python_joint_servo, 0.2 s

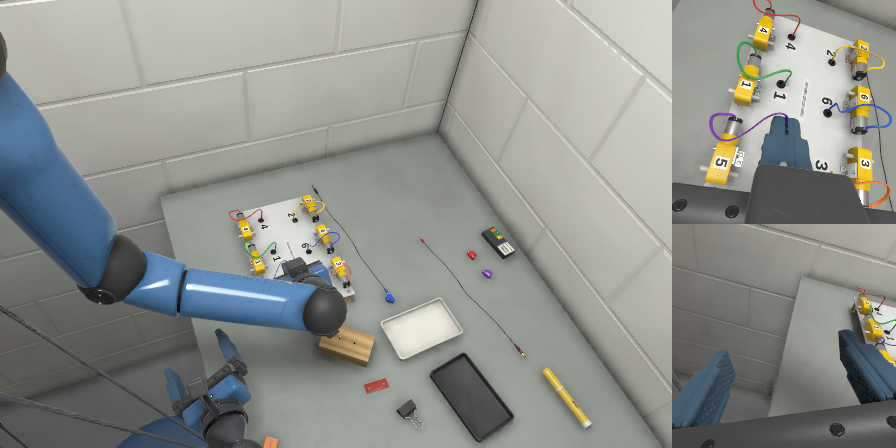R joints -33 -21 93 79 -59 57, 223 103 121, -9 95 -31, 90 21 37, 94. L joints -25 5 79 -47 -103 118, 429 229 102, 3 77 -63, 99 5 10, 1. Torso joints 830. Base. Camera 238 -298 983, 29 54 -79, 92 -38 8
right.servo_j([-0.584, -0.367, 1.627, 1.387, -1.026, 0.988])
right.gripper.move(0.094)
left.servo_j([-0.435, 0.084, 1.378, -0.823, -1.804, 2.052])
left.gripper.move(0.001)
torso.move(0.830)
base.move(0.000, 0.000, 0.000)

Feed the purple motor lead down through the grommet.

left.servo_j([-0.433, 0.083, 1.375, -0.823, -1.801, 2.054])
left.gripper.move(0.000)
